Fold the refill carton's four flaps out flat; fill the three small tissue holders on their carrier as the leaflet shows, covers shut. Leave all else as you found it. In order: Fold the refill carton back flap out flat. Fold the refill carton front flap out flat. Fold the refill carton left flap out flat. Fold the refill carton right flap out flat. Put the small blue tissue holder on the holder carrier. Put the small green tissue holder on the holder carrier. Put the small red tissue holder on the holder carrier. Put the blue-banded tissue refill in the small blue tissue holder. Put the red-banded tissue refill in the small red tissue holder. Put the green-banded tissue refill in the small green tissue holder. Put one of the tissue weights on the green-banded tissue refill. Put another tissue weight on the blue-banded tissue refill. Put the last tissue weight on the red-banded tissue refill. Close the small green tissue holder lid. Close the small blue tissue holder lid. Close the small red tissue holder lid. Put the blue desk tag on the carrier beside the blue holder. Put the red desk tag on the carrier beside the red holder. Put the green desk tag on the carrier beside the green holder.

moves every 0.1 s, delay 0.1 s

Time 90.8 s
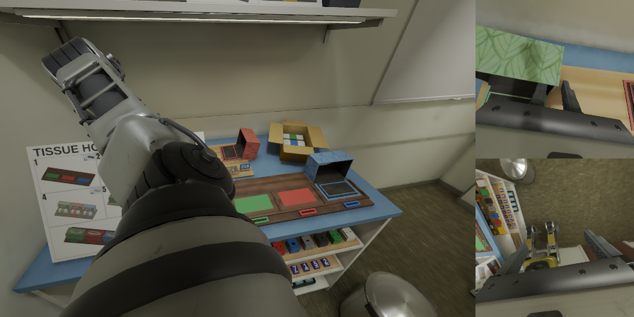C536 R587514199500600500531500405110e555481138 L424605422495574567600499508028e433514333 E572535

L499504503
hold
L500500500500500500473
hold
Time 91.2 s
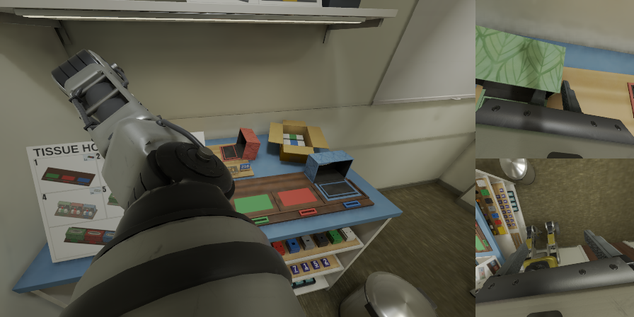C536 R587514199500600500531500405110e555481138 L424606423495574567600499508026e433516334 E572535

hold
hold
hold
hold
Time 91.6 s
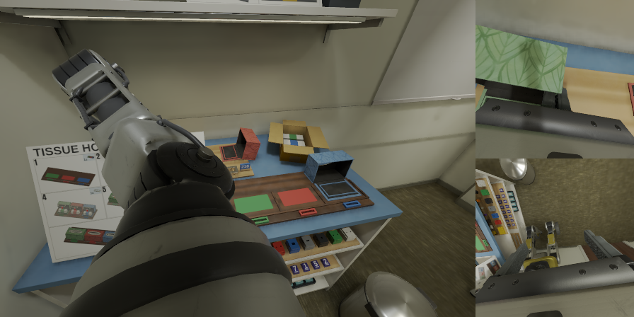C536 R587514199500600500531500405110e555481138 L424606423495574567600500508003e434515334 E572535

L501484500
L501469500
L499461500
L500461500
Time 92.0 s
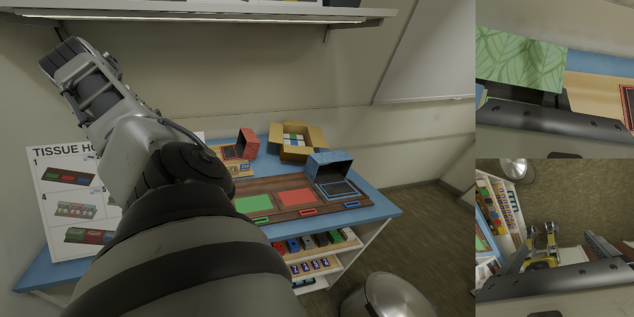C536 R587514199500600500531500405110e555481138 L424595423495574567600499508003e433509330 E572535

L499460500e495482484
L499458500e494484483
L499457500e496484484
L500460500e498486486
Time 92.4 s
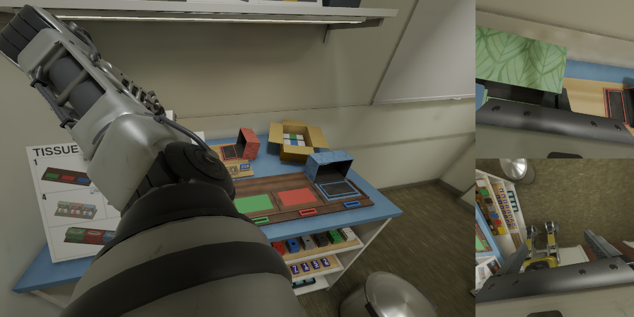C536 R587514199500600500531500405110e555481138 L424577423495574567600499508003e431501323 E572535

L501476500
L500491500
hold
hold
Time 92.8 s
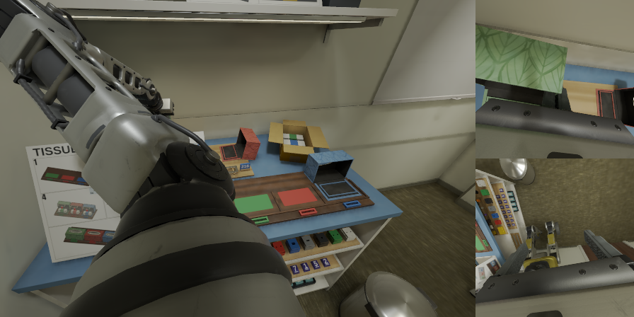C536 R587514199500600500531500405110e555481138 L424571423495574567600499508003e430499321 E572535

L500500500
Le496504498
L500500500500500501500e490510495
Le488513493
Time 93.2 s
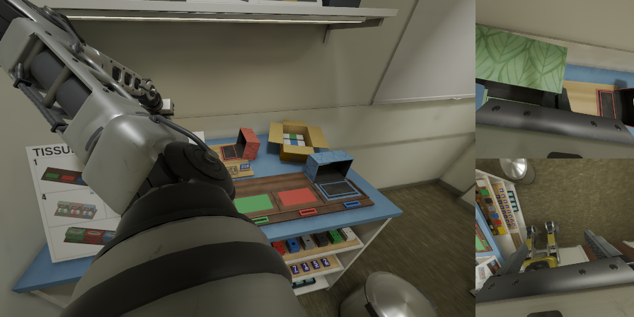C536 R587514199500600500531500405110e555481138 L424571423495574567600499508003e428502320 E572535

Le487517493
Le487520493
Le487522492
L500499500e488524494
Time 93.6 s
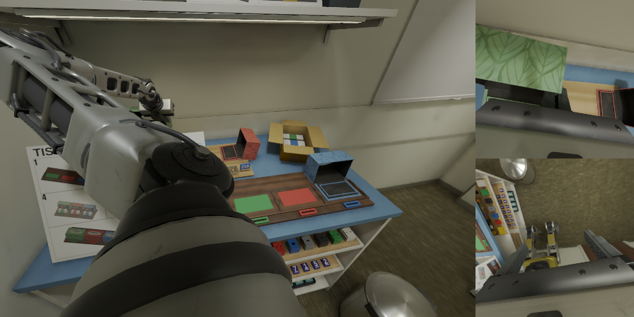C536 R587514199500600500531500405110e555481138 L424571423495574567600499508003e422511317 E572535

Le490523494
hold
hold
hold
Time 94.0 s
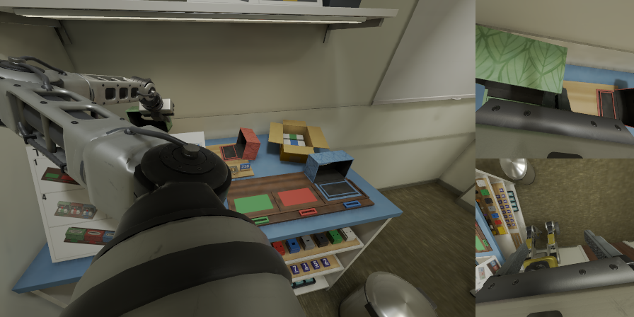C536 R587514199500600500531500405110e555481138 L424571423495574567600499508003e420517316 E572535

B499500493
B496500478
R500500499 L501499500 B492500460
L501499500 B489501446
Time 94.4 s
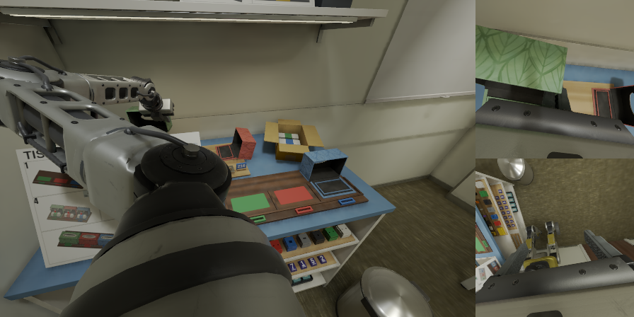C536 R587514199500600500531500405110e555481138 L424571423495574567600499508003e420517315 E572535

L501499500 B489501441
B490500446
B492500458
B495500475
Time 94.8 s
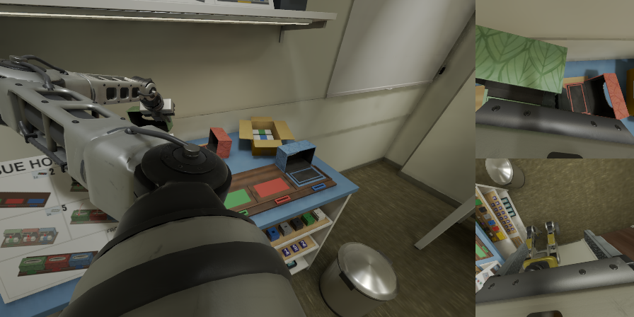C536 R587514199500600500531500405110e555481138 L424571423495574567600499508003e420516316 E572535

hold
L498500499
L498499499
R500500500
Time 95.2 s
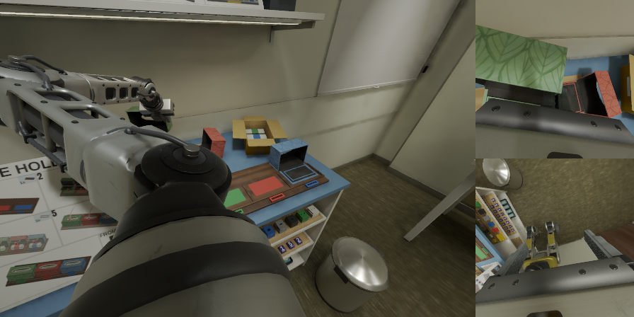C536 R587514199500600500531500405110e555481138 L424571423495574567600499508003e420517315 E572535

hold
hold
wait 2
L516504490500498501500
L532508480500496501500
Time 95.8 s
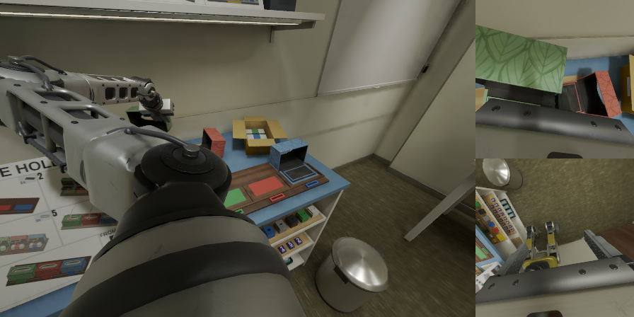C536 R587514199500600500531500405110e555481138 L424571423495574567600499509003e420515315 E572535

L539510475500495501500e504481495
L538510476500495500500
L537511477500495500500
L537511476499495500500
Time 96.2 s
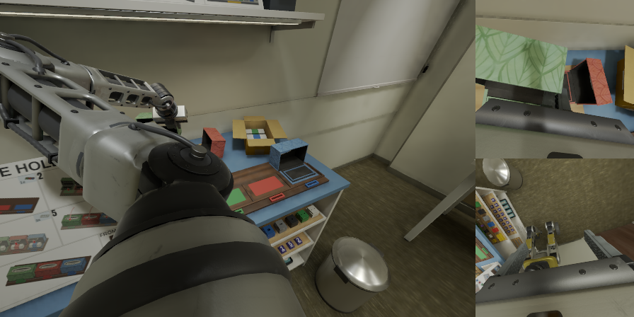C536 R587514199500600500531500405110e555481138 L441576412489574567599500516003e421509314 E572535

L538510476500495500500
L538510477500495500500
L538510477500495500500
L538511477500495500500
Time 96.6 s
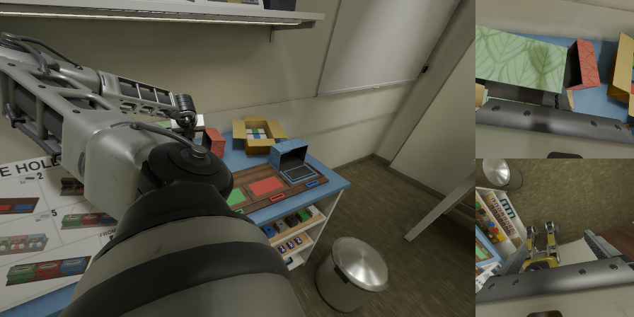C536 R587514199500600500531500405110e555481138 L457580402484574565597500524003e422511317 E572535

L538511477500495500500
L538511476499495500500
L537510476499495501500
L537510476500495501500
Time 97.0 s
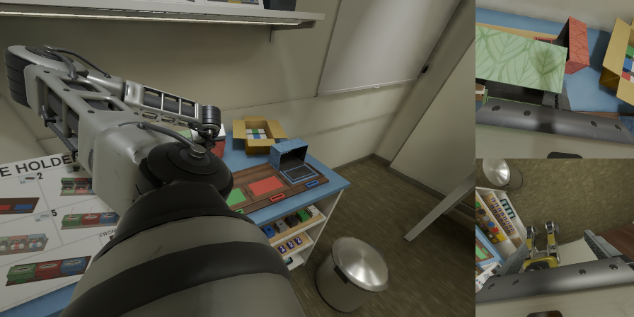C536 R587514199500600500531500405110e555481138 L474585391479574564595499532003e428515328 E572535

L538511477500496501500
L538511477499496500500
L538511476499495500500
L535510477500495501500
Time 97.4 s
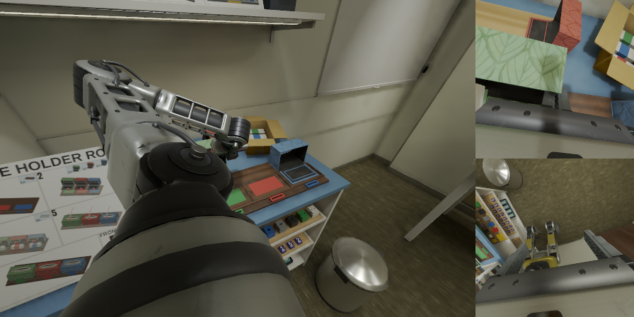C536 R587514199500600500531500405110e555481138 L490590381474574562592500538003e440522341 E572535

L522506486
hold
hold
hold
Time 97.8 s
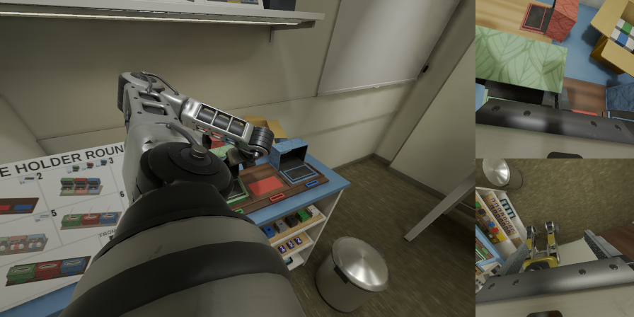C536 R587514199500600500531500405110e555481138 L498592376472574561591500541003e446525346 E572535

hold
hold
L500509499
L500519499499499500500
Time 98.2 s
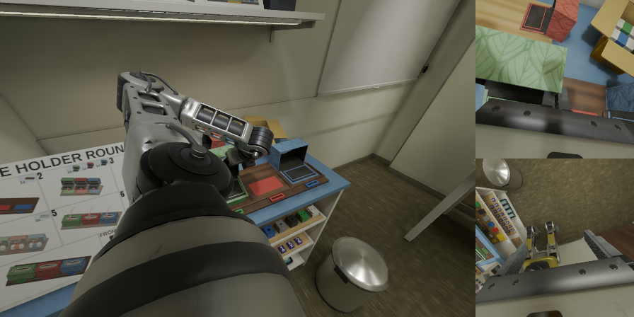C536 R587514199500600500531500405110e555481138 L498594376472574561591500541003e447525346 E572535

L500522500
L499521499
L500516499
L500511500500500500517
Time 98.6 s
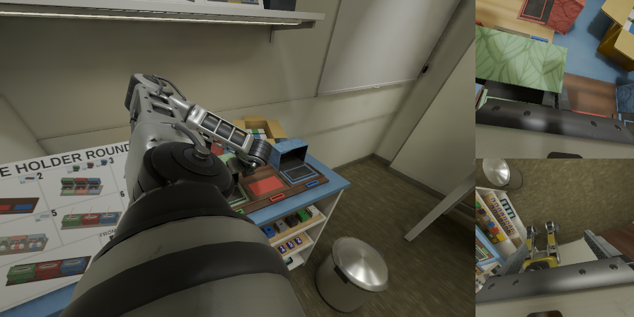C536 R587514199500600500531500405110e555481138 L498603376472575560591500542003e450527348 E572535

L500505500
hold
hold
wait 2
L506485488
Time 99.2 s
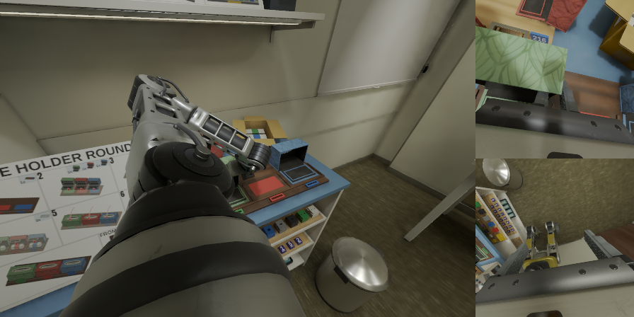C536 R587514199500600500531500405110e555481138 L498604376472575560591500542020e451527349 E572535

L511470477e497503499
L511461477
L507462484
L503476492
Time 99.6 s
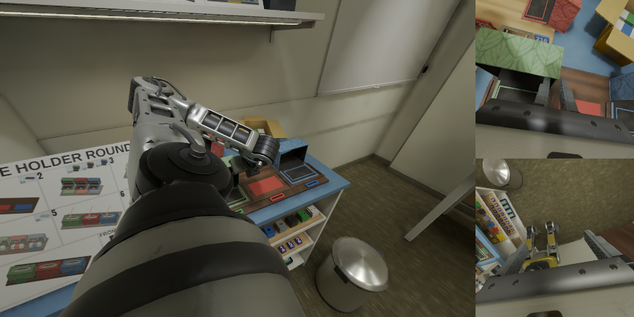C536 R587514199500600500531500405110e555481138 L502591368472575560591500542020e449528348 E572535

hold
L500499500
hold
hold
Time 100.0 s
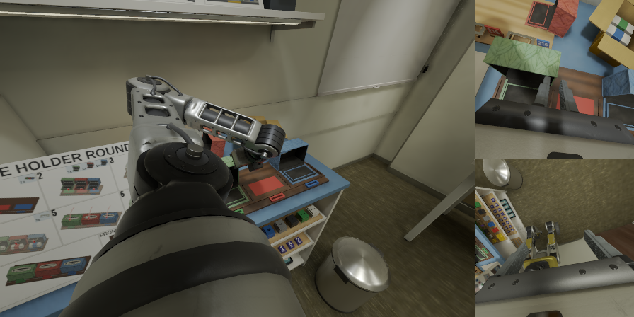C536 R587514199500600500531500405110e555481138 L502587366472575560591500542020e449528348 E572535

B506500503
B515500509
B527500516
B537501521
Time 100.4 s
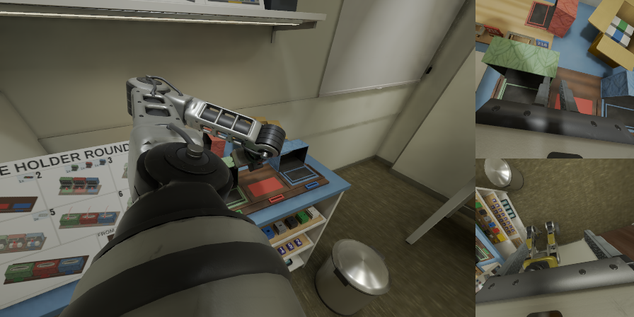C536 R587513199500600500531500405110e555481138 L502587366472575560591500542020e450528348 E572535

B546501526
B553502531
R501500501 B559502534
B563502536
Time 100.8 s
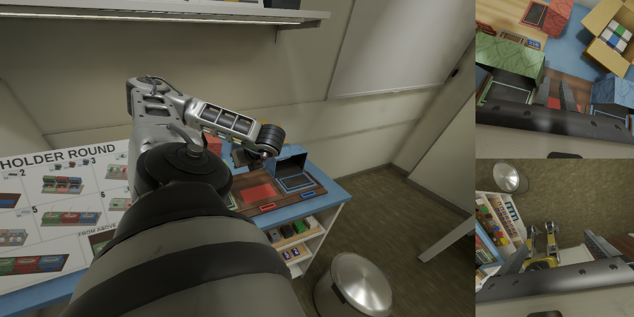C536 R587514199500600500531500405110e555481138 L502587366472575560591500542020e449528348 E572535

B566502538
L499500500 B566502539
B565502538
B561502536
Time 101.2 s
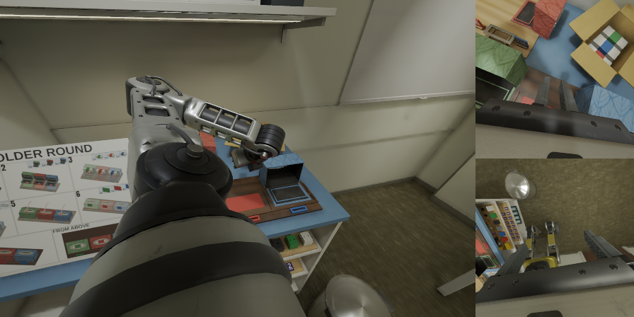C536 R587514199500600500531500405110e555481138 L502587366472575560591500542020e449527348 E572535

L500500500 B557502533
B550502529
L500500500 B542501524
B533501519
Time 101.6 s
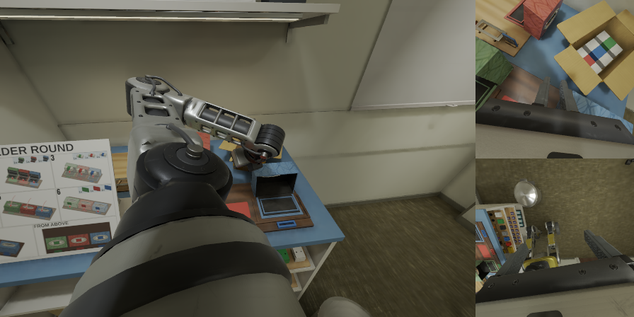C536 R587514199500600500531500405110e554481138 L502587366472575560591500542020e449527348 E572535

B523500513
R499500499 L500500500 B512500507
hold
hold
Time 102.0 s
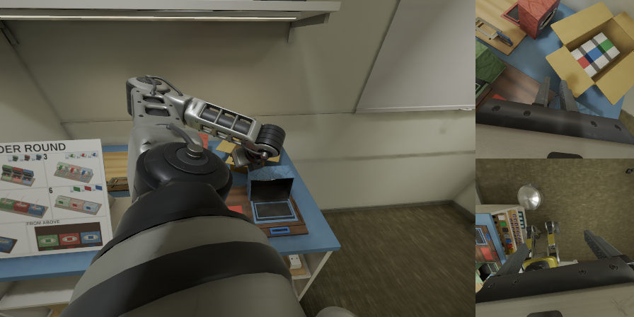C536 R587514199500600500531500405110e555481138 L502587366472575560591500542020e449528348 E572535

hold
hold
hold
hold
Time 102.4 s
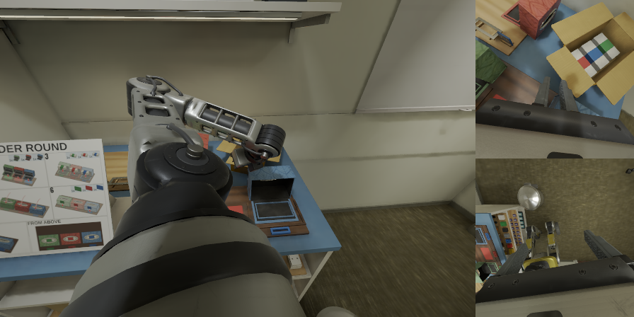C536 R587514199500600500531500405110e555481138 L502587366472575560591500542020e449528348 E572535

L486500516493502499500
L472501532486505499518
L465500538484506498500
L466500537484506498535e472492475
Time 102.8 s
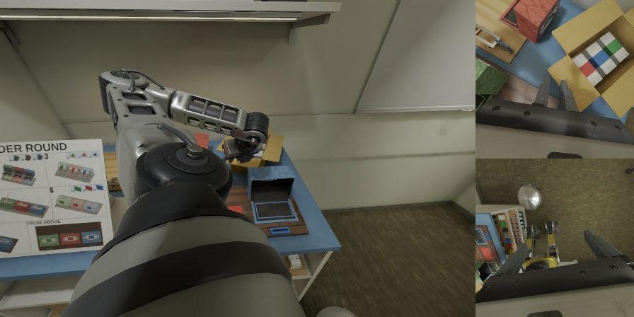C536 R587514199500600500531500405110e555481138 L493588377476584549593506537038e437522339 E572535

L467499537484506499500e482497483
L466499537483506499516e491499491
L466499537483506500500e499500499
L466499536484507500517e505504506
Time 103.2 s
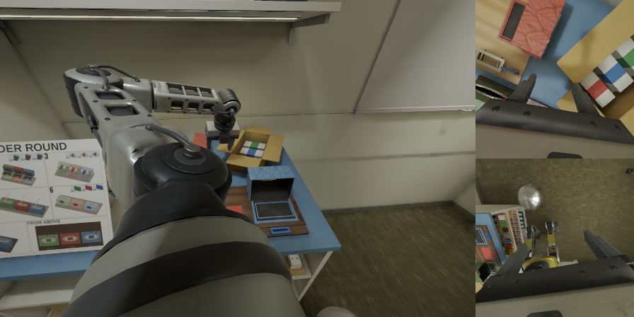C536 R587513199500600500531500405110e555481138 L478587394480594527596512526071e433521335 E572535

L466499536484507501500e512507513
L466499536485506502500
L469499533486505502500
L472499529487505502500
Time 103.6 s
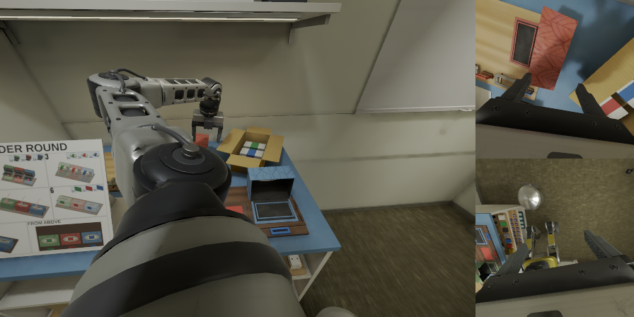C536 R587514199500600500531500405110e555481138 L463587409481598507597518514088e440525342 E572535

L478499522490504501500
L489500512495503501500
L497500503
hold
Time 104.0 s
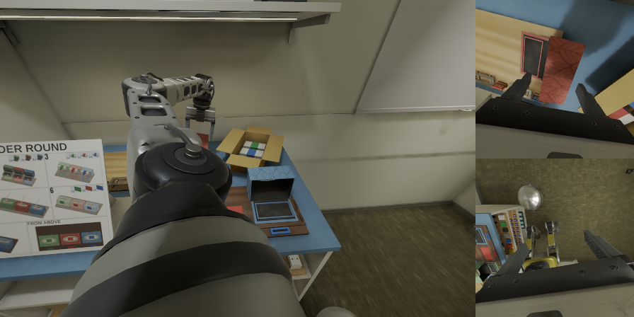C536 R587514199500600500531500405110e555481138 L458587415480598498598520508088e448527347 E572535

hold
hold
L499511501501499500500
L499522502
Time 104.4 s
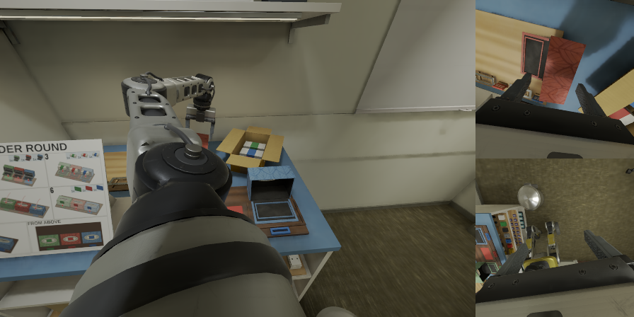C536 R587514199500600500531500405110e555481138 L457588415480598499598520509088e448527347 E572535

L499527502
L500525500
L500515500
hold
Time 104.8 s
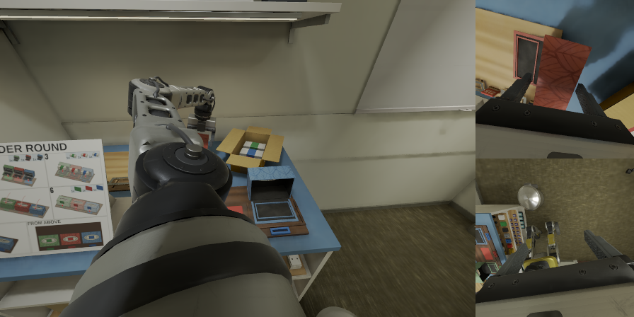C536 R587514199500600500531500405110e555481138 L457598415480598499598520509088e450529348 E572535

hold
L500499500500500500470
hold
hold
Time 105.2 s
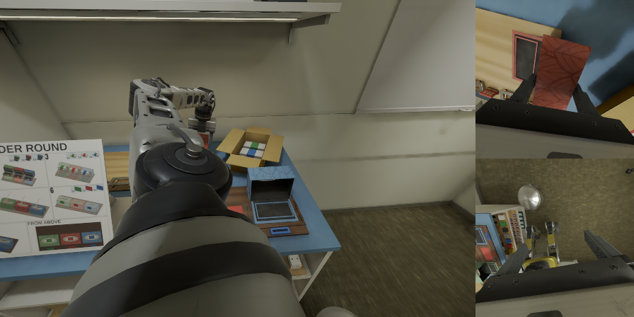C536 R587514199500600500531500405110e555481138 L457598416480598499598520509065e450529348 E572535

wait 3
L500500500500500500490
L500498500
L500485500
L500471499
L500464499e495498498
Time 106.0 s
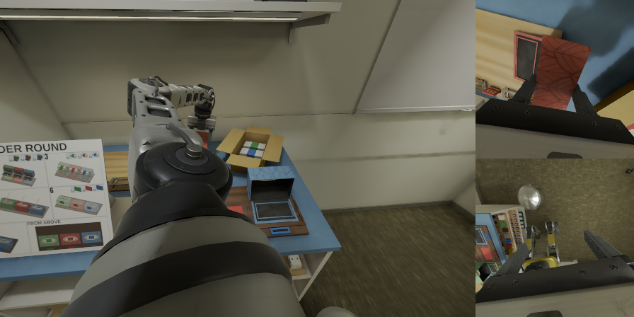C536 R587514199500600500531500405110e555481138 L457592415480598499598520509065e449527347 E572535

L501464498500498499500
L506466488500491499500
L511467477500484498500
L513467472501480498500
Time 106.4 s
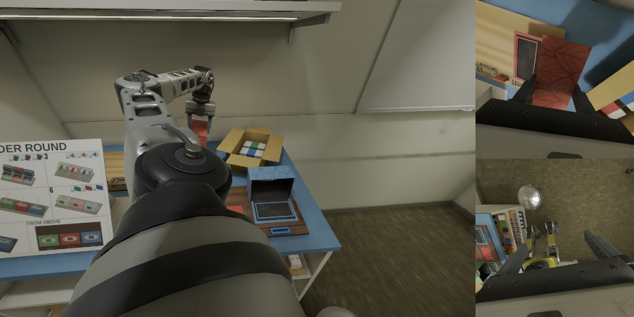C536 R587514199500600500531500405110e555481138 L460577410482598497596518522065e444525345 E572535

L514468471501479498500
L515472470501479497500e485485486
L515476469501479497500e486478484
L514481469501479498500e488476483
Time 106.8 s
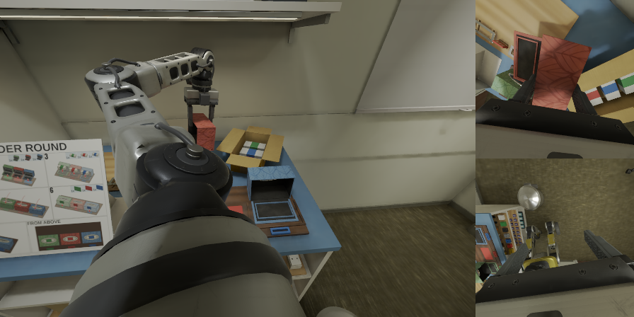C536 R587514199500600500531500405110e555481138 L466564397488599494585514551065e437518338 E572535

L514486471501479498500e491474483
L514491473501479498500e493476484
L514494474501479498500e493482485
L514497473502479499500e491490486
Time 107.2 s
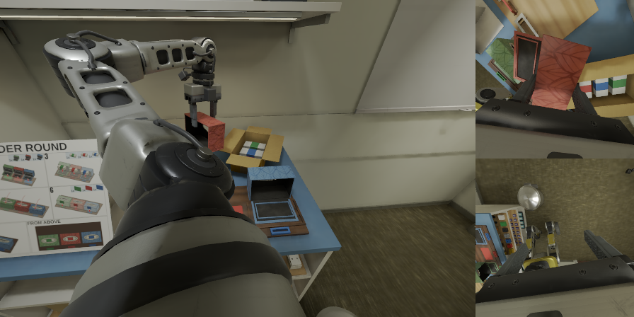C536 R587514199500600500531500405110e555481138 L472560386492599494565510575065e433509331 E572535

L514498473502479499500
L514499473502480499500
L514500472502480498500e491500488
L513500472502479498500e491501488
